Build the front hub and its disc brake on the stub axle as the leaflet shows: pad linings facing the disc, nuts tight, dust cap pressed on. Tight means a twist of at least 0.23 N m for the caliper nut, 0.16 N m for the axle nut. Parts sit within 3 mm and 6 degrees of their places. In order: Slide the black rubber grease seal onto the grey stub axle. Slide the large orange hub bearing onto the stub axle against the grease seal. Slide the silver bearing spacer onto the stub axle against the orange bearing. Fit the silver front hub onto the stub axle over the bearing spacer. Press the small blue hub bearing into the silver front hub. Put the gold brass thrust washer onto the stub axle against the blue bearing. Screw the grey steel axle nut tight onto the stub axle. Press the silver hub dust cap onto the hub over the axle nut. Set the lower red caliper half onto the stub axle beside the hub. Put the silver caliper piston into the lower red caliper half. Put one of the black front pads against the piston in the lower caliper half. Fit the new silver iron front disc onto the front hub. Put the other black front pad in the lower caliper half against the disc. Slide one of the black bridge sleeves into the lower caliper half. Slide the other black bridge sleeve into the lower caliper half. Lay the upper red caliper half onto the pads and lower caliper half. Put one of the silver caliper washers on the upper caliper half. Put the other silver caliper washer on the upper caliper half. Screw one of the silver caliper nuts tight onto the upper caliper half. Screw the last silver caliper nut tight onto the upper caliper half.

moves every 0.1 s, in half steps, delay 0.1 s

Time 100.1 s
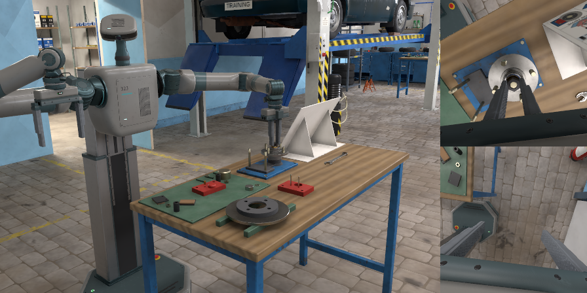C516 R365587582500600500433500425128e288556579 L558634724500600500586500552026e528567804

L496498502500496500512
L496498502500474500500
L498498502500432500500e502496496
L500500502500390500500
L500500500500364500500
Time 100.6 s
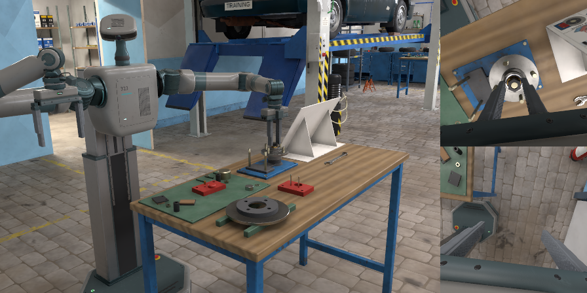C516 R365587582500600500433500425128e288556579 L558634724500600500579500561038e528567804

L500498502500352498500
L498498502500350498500
L498498502500348498500e502498496
L498498502498348500500
L498498500498346500500
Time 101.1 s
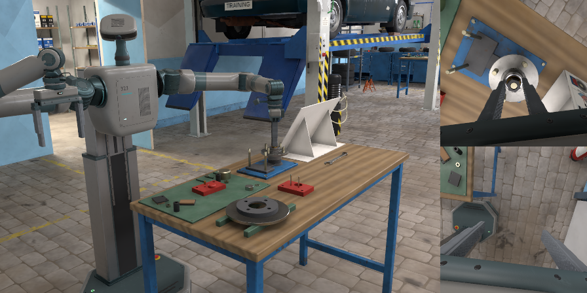C516 R365587582500600500433500425128e288556579 L558634724500600500495500600038e528567804

L498498502498346500500
L498498502500348500500
L500498502500348500500
L500498500500348500500e502500496
L500500500500348500500
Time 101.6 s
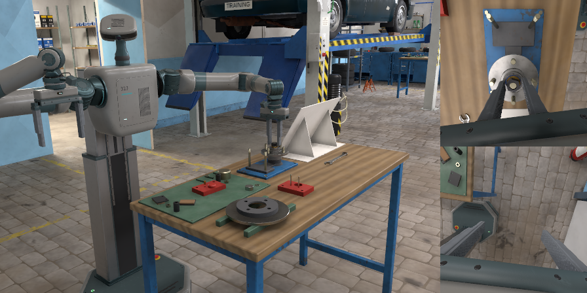C516 R365587582500600500433500425128e288556579 L558634724500600500411500546038e528567804

L498500500500348500500
L498498502500348500500
L498498502498346500500
L498498502498346500500e500500500
L498498502498346500500
